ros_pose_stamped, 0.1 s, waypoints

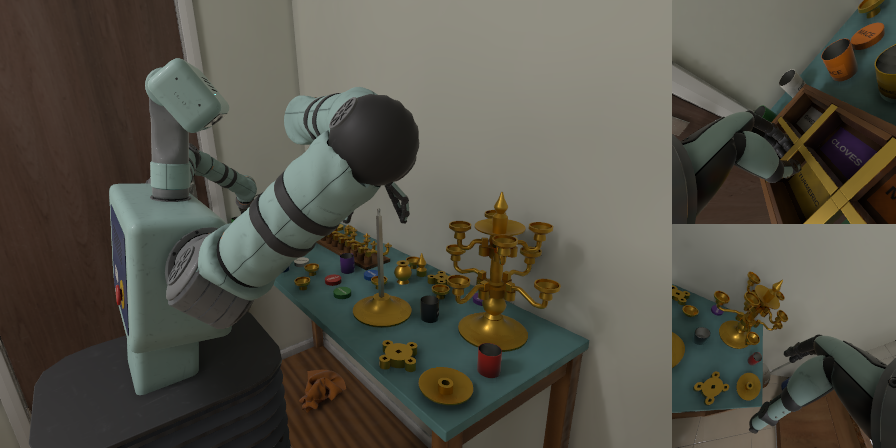R 360 -194 335, 0 -1 -100, 82 -57 1, 81, tips 13 -10 103, 18 89 104, 3 90 105. L 430 725 46, 2 -3 -100, -7 -100 3, 13, tips 12 -25 104, 18 -51 105, 3 -51 105. Base. Camera -63 -774 580, 48 81 -33, 85 -53 -6
right_pose: {position: {x: 0.3599, y: -0.1941, z: 0.3347}, orientation: {x: 0.887, y: 0.461, z: 0.000, w: 0.003}}
right_gripper: {position: 0.0806}
right_thumb: {thumb_x: 0.0126, thumb_y: -0.0103, thumb_z: 0.1033}
right_index: {index_x: 0.0178, index_y: 0.0890, index_z: 0.1043}
right_middle: {middle_x: 0.0034, middle_y: 0.0896, middle_z: 0.1053}
left_pose: {position: {x: 0.4296, y: 0.7252, z: 0.0457}, orientation: {x: 0.999, y: -0.037, z: 0.012, w: 0.014}}
left_gripper: {position: 0.0135}
left_thumb: {thumb_x: 0.0124, thumb_y: -0.0247, thumb_z: 0.1044}
left_index: {index_x: 0.0179, index_y: -0.0511, index_z: 0.1048}
left_middle: {middle_x: 0.0031, middle_y: -0.0506, middle_z: 0.1049}
base: {forward: 0.0000, left: 0.0000, turn_left: 0.000}

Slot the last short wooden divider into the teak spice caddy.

right_pose: {position: {x: 0.3595, y: -0.1950, z: 0.3347}, orientation: {x: 0.884, y: 0.468, z: 0.002, w: 0.002}}
left_pose: {position: {x: 0.4274, y: 0.7251, z: 0.0579}, orientation: {x: 0.999, y: -0.036, z: 0.012, w: 0.015}}
left_gripper: {position: 0.0210}
left_thumb: {thumb_x: 0.0125, thumb_y: -0.0222, thumb_z: 0.1044}
left_index: {index_x: 0.0179, index_y: -0.0558, index_z: 0.1049}
left_middle: {middle_x: 0.0031, middle_y: -0.0558, middle_z: 0.1048}
base: {forward: 0.0000, left: -0.0003, turn_left: 0.000}
